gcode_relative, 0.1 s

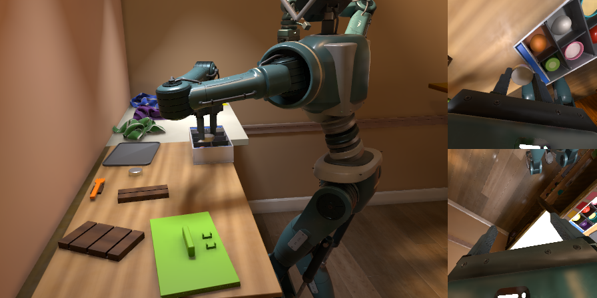R 296 -293 1160, 0 0 -100, 0 100 0, 110. L 347 202 963, 0 0 -100, -16 -99 0, 43. Base. Camera -413 1197 1332, 54 -78 -32, -82 -57 -2

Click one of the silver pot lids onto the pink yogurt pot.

T2 G91 G1 X7.8 Y-22.0 Z0.0 A0.0 B0.0 C0.0 S33.0
